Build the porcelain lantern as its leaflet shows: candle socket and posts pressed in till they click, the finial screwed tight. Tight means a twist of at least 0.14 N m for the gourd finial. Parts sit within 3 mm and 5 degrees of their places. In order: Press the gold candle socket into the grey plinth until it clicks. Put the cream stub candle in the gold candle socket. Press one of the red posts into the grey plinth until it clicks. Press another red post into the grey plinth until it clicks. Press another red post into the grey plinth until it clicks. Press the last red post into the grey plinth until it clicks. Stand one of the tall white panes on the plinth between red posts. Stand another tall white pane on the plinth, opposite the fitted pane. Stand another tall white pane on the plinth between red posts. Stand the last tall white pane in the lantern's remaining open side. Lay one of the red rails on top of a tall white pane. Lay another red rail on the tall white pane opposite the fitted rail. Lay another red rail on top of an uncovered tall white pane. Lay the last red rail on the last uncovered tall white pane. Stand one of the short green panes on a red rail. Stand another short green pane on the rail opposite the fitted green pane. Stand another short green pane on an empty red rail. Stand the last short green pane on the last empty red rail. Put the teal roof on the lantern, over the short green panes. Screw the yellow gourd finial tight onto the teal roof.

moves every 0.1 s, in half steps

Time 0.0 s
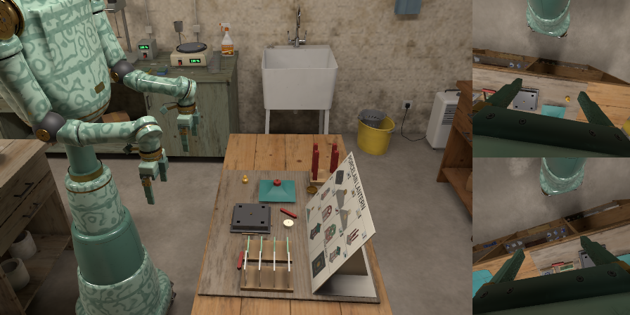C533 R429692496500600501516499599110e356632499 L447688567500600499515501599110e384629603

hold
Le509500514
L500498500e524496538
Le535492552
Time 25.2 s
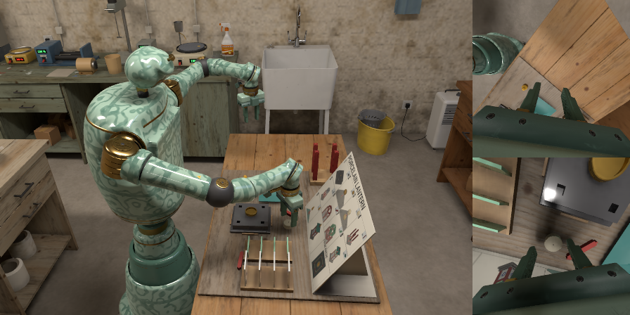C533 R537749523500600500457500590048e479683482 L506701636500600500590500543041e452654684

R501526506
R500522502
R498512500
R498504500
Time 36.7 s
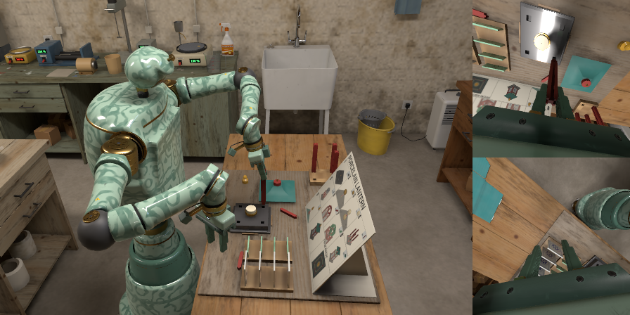C533 R479702445500600500428500570040e414657414 L516713542525597498508500600018e500644614

L498502500
L498506500
L498510500
L498510500
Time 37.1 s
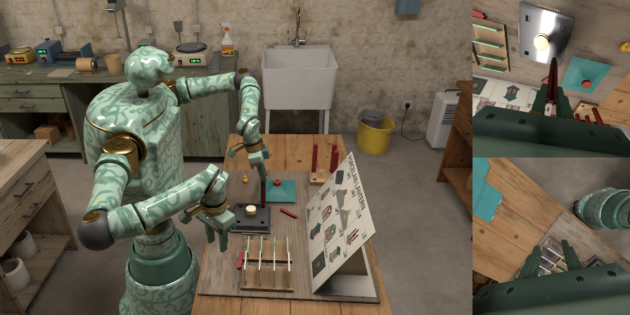C533 R479702445500600500428500570040e414657414 L516715542525597498508500600018e500645614

L498510500
L498510500
L500510500
L500510500
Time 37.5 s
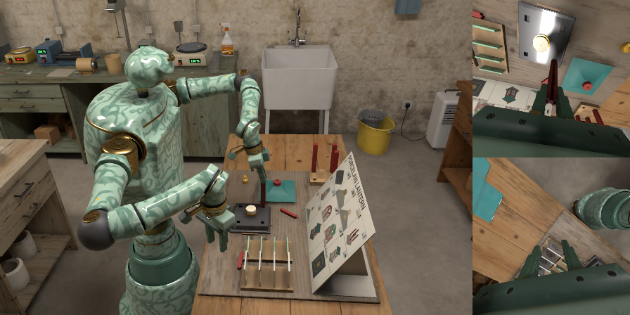C533 R479702445500600500428500570040e414657414 L516717542525597498508500600018e500647614

L498510500
L498510500
L500508500
L500508500
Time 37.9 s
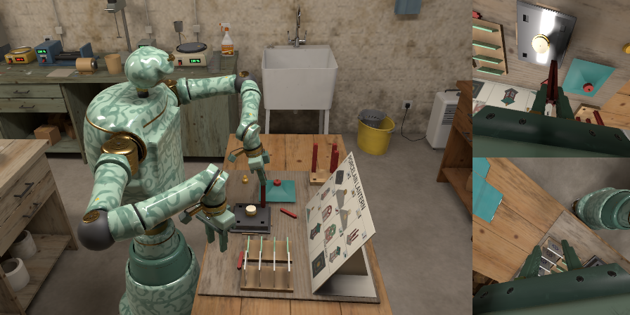C533 R479702445500600500428500570040e414657414 L516719542525597498508500600018e501648614

L498510500
L498510500
L498510500
L500510500
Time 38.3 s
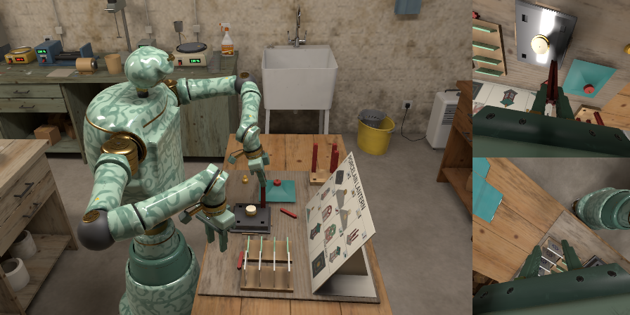C533 R479702445500600500428500570040e414657414 L516721542525597498508500600018e501649613

L500514500
L500518500
L500520502
hold
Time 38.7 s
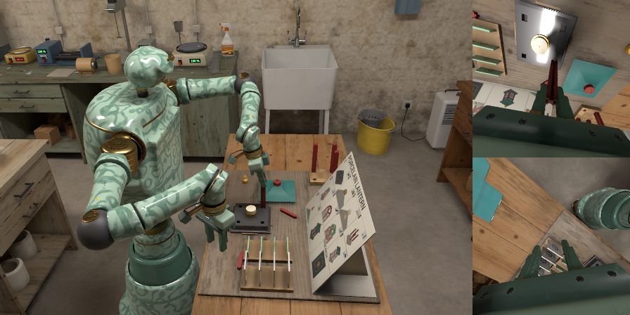C533 R478702445500600500428500570040e414657414 L516721542526597498508500600018e501650614

hold
L498508500
L498500500
L498496500
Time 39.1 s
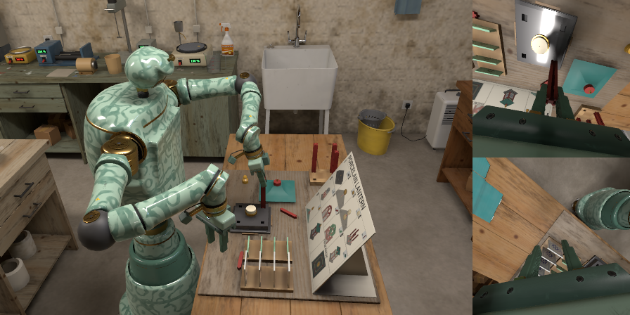C533 R479702445499600500428499570040e414657414 L516721542526597498508500600018e501649614

hold
hold
L498498500500500500500
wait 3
L498498500500500500517
hold
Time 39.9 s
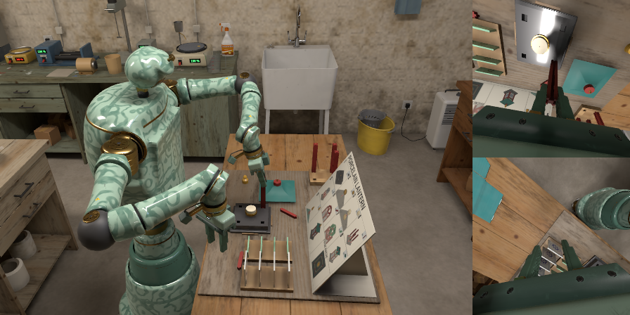C533 R479702445500600500428500570040e414657414 L516721542526597498508500600023e501649614

hold
hold
L500492500
L498468500
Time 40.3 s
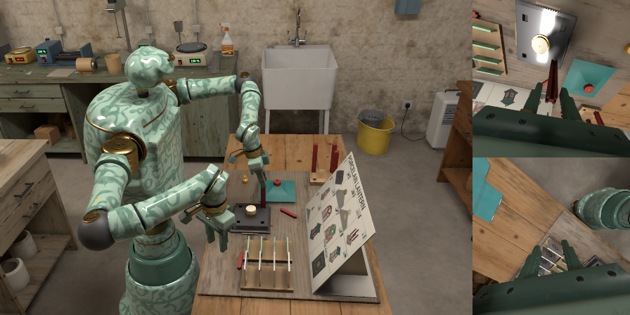C533 R479702445500600500428500570040e414657414 L516720542526597498508500600035e501649614

L501446508
L519430523
L539436544
L562466568
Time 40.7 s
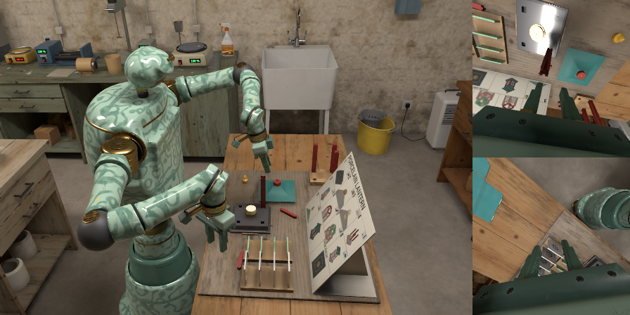C533 R479702445500600500428500570040e414657414 L521706549526597497508501600035e499641620

L575492584500500502503
L580502591
L580502589
L580500589
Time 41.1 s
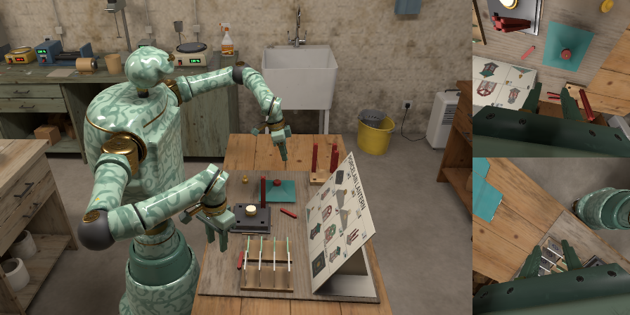C533 R479702445500600500428500570040e414657414 L539706568525597497508501600038e497645634

L578500589
L580502589
L579502587
L579500587
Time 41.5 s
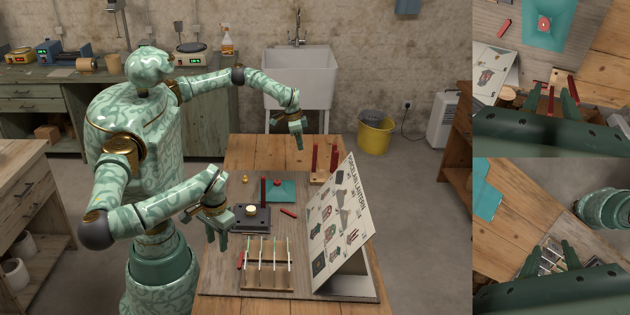C533 R479702445500600500428500570040e414657414 L557707587525597497508501600038e494650642

L577500587500498498503
L577504585
L564510571
L541524543
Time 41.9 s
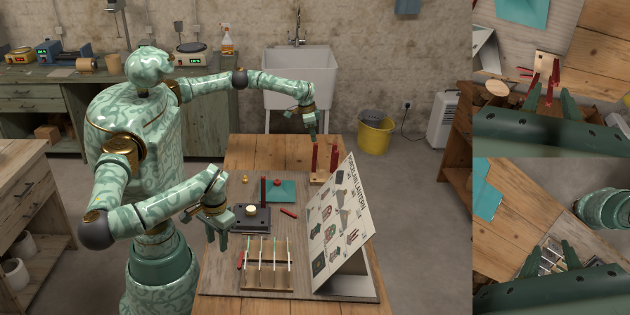C533 R479702445500600500428500570040e414657414 L571708603525597497507501600038e495654642

L517528517
L505516503
L500504500502500500500
L500500500
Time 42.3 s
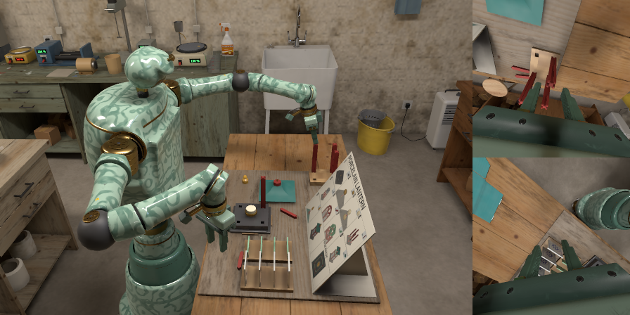C533 R479702445500600500428500570040e414657414 L573712606525597498507500600041e495656641

hold
hold
hold
L502514500500500498488
L504530497500502498487
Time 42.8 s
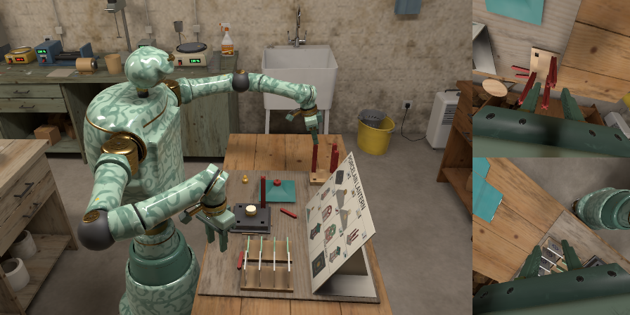C533 R479702445500600500428500570040e414657414 L574712605525597498507500600041e495657640

L504538497
L504538499
L504534499
L502528500
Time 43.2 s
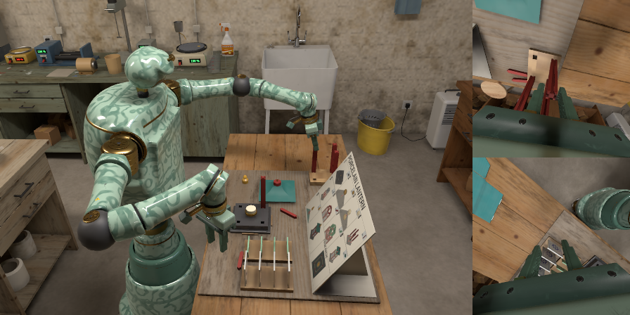C533 R479702445500600500428500570040e414657414 L575722605526597498508500600028e496661639

L500516500
hold
hold
L500498500
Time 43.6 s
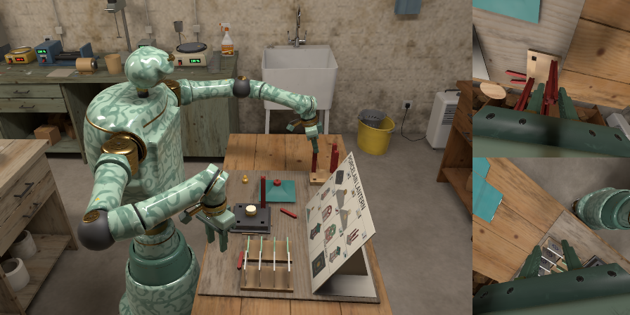C533 R479702445500600500428500570040e414657414 L575724605526597498508500600028e496662638

L500498500500500500473
hold
hold
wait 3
L500480500
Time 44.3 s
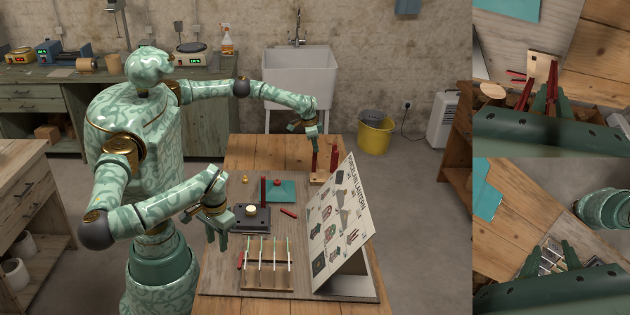C533 R479702445500600500428500570040e414657414 L575724605526597498508500600018e496662638

L497462496
L485456483
L471460463
L456472437e499474504
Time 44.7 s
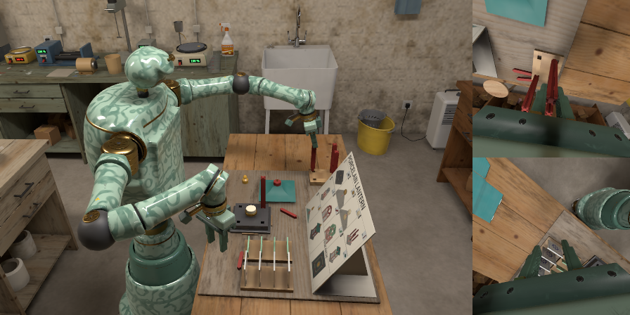C533 R479702445500600500428500570040e414657414 L572716601526596498508500600018e496658640

L442486417
L436494410
L434494409
L434492409498500500500
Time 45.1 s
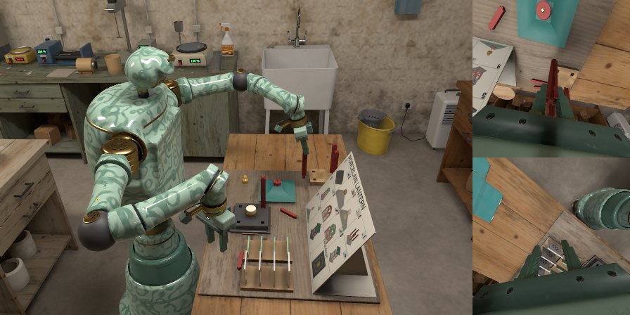C533 R479702445499600500428499570040e414657414 L561713585526596498508500600018e496654638

L434494407
L436494408
L436494408
L434494409
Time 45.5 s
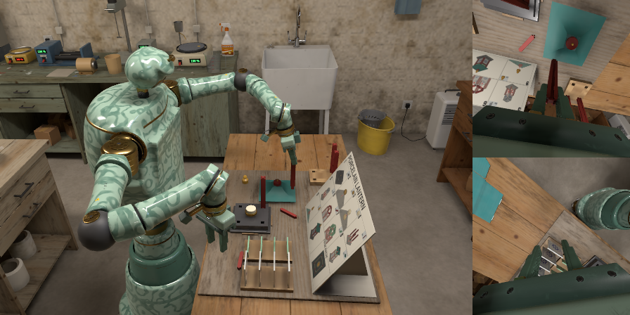C533 R479702445499600500428500570040e414657414 L545712562526596497508501600018e499651629

L434492411
L436492410
L436494408
L434494409
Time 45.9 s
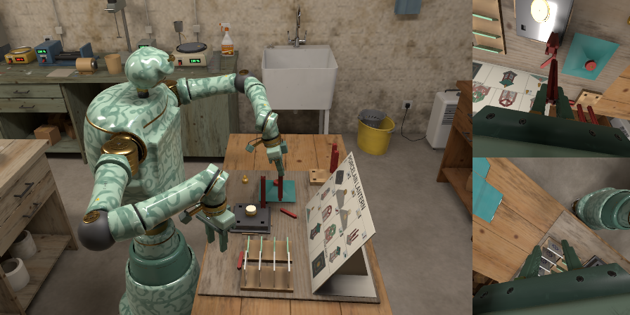C533 R479702445499600500428500570040e414657414 L530711542526597498508500600018e501647614

L434492411
L437492414
L442496419
L461508444
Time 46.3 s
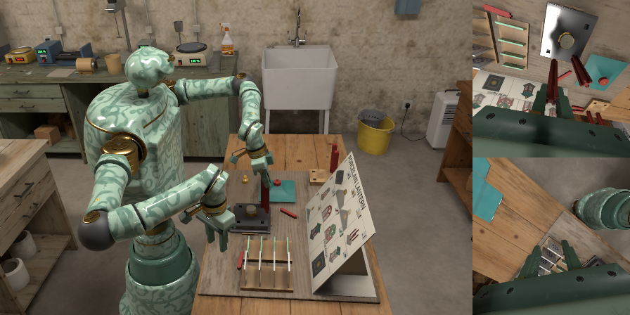C533 R479702445500600500428500570040e414657414 L517710523526597498508500600018e499644596

L480520471
L492516491
hold
hold
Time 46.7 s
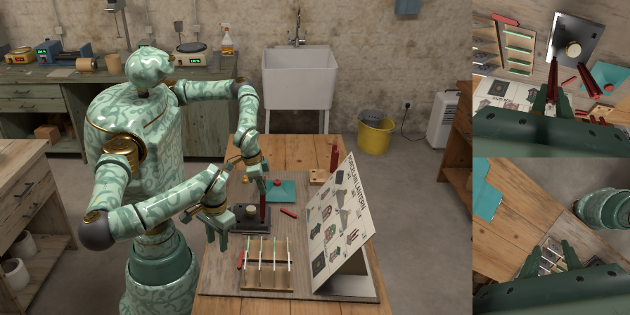C533 R479702445499600500428500570040e414657414 L514713520526597497508501600018e498646592

L500500500500498500500
L500500500
L498500500500500500500
L498498500
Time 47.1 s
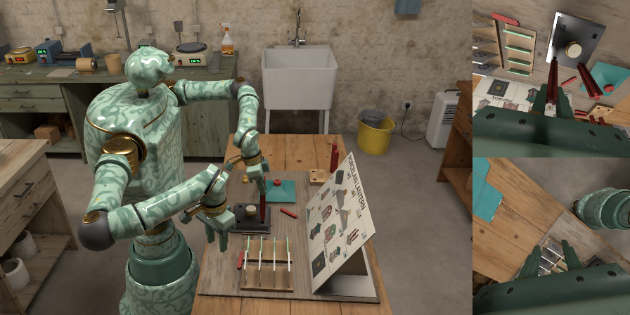C533 R479702445500600500428500570040e414657414 L514713519526597497507501600018e498646592

hold
hold
hold
L500502502
L498506502
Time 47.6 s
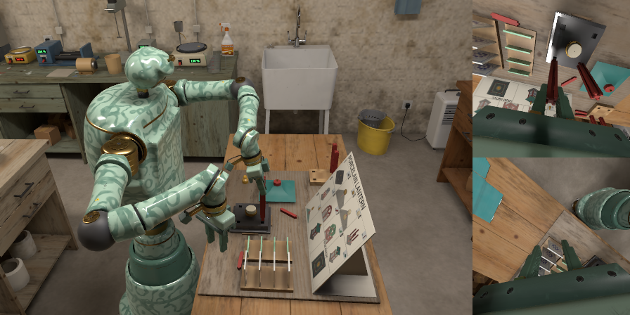C533 R479702445500600500428500570040e414657414 L514713520526597497507501600018e498646592

L498510502
L498510502
L498510502
L498510500
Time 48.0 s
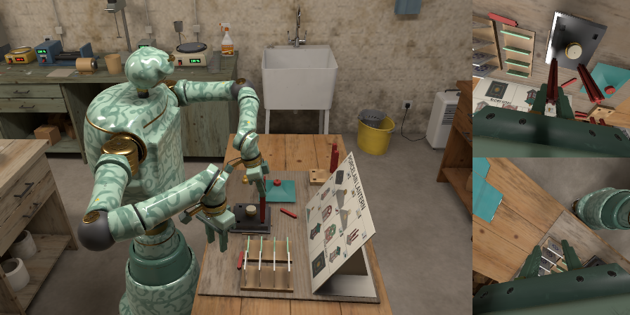C533 R479702445500600500428500570040e414657414 L514716520526597497507501600018e498647592

L498510500
L498508500
L498508500
L500508500
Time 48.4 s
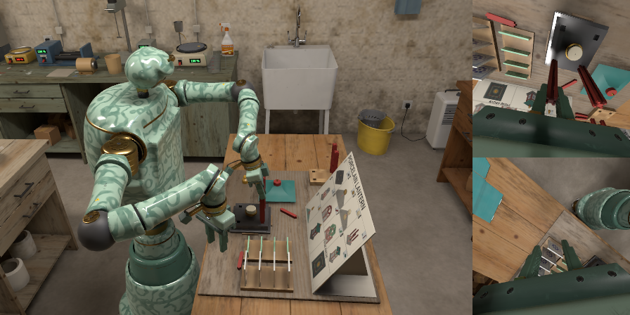C533 R479702445500600500428500570040e414657414 L514718520526597497507501600018e498649592

L500510500
L498510500
L498510500
L498510502
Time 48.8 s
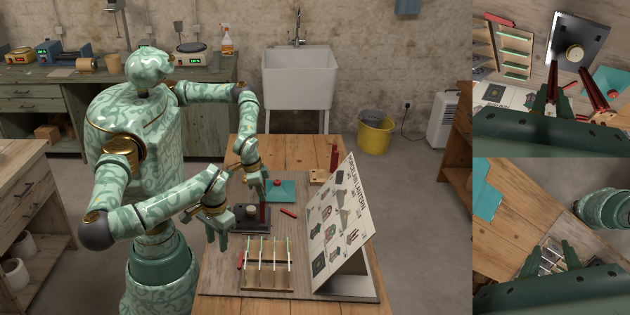C533 R479702445500600500428500570040e414657414 L514720520526597497507501600018e499650592

L500510502
L500510500
L500512500
L500516500
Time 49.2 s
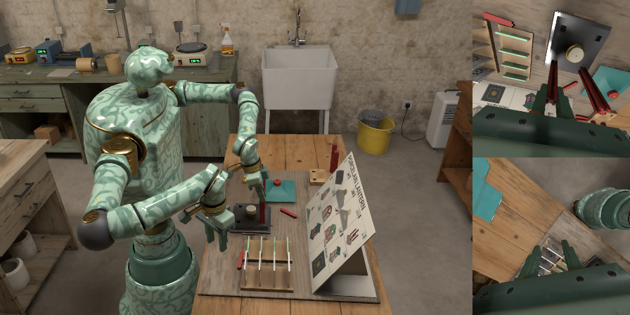C533 R478702445500600500428500570040e414657414 L514721520526596497507501600018e498651592

L500518502
L498518500
hold
hold
L498506500
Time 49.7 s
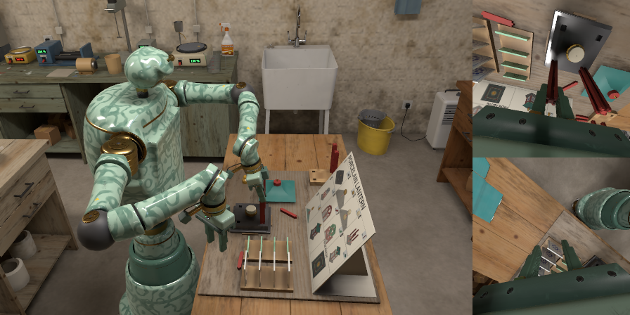C533 R479702445500600500428500570040e414657414 L514721520526596497507501600018e498651592

L498498500
L498496500
hold
hold
hold
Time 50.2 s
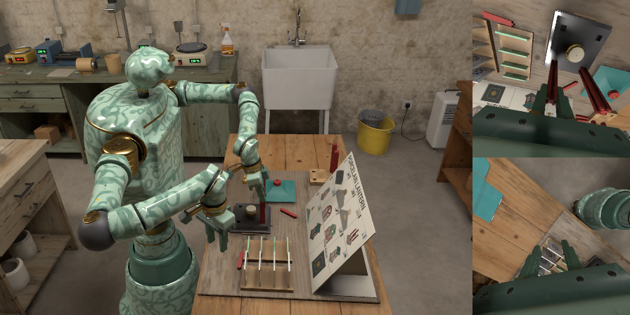C533 R479702445500600500428499570040e414657414 L514721520526596497507501600018e499651592

L498496500500500500517
hold
hold
hold
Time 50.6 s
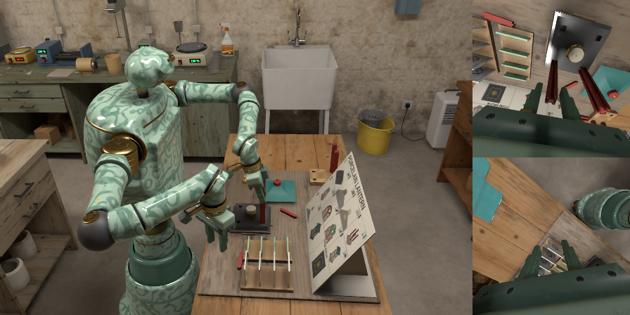C533 R479702445500600500428500570040e414657414 L514721520526596497507501600035e498650592

L500496502
L498478500
L498458502
L510438512500500498500
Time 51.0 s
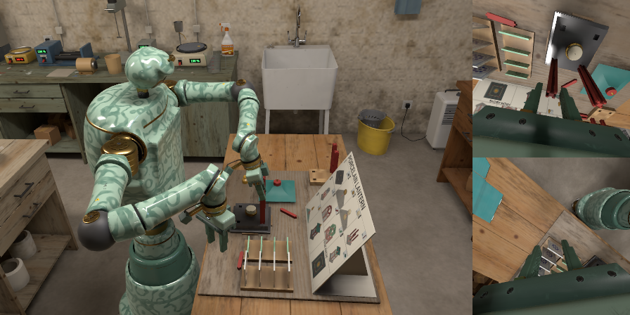C533 R479702445500600500428500570040e414657414 L514716520526596497507501600035e498647592

L528428527499500496500
L552452549500500492500
L574484568500500488500
L585500576499500486500
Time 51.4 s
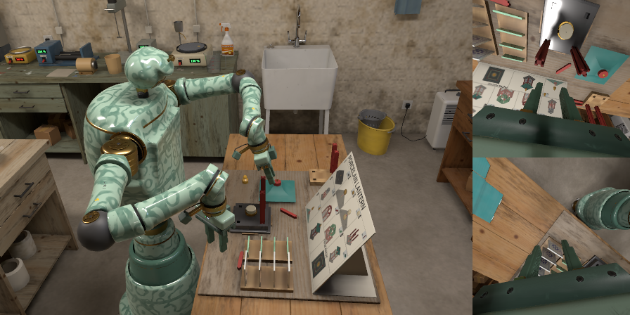C533 R479702445500600500428500570040e414657414 L522706528531595497507501600035e499642603

L585502576499500486503
L583500576499500484500
L583500576499500484500
L585500576501500486500
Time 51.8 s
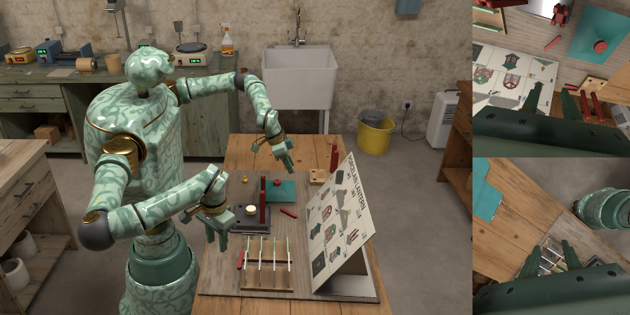C533 R479702445500600500428500570040e414657414 L543706546542591496508501600038e500646617

L585500576499500486500
L583502574499500484500
L583500576499500484500
L583500576499500484500
